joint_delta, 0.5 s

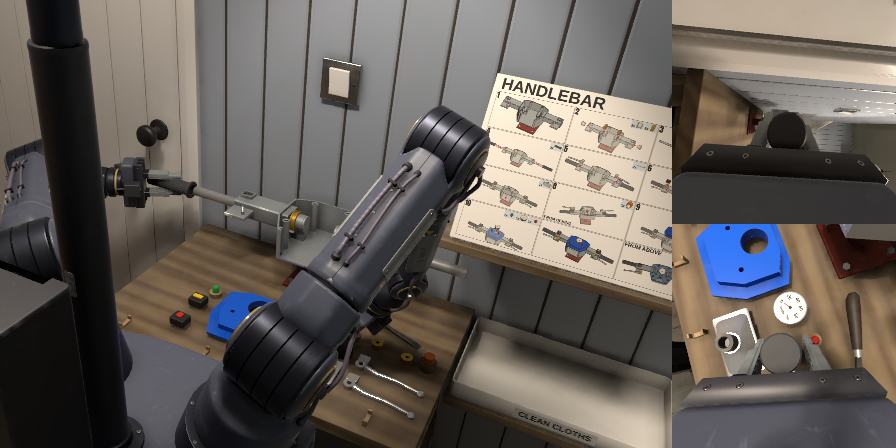R joints 6 45 -7 112 42 23 -126, 448 -145 49, 13 48 -87, 97 -26 0, 52. L joints 42 78 5 31 66 92 -31, 647 379 138, 49 -87 0, 0 0 100, 30. Torso joints 560. Base. Camera -473 -458 850, 81 31 -50, 40 -91 9

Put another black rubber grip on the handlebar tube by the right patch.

R497501498499499501504491 L500500500500500500500499
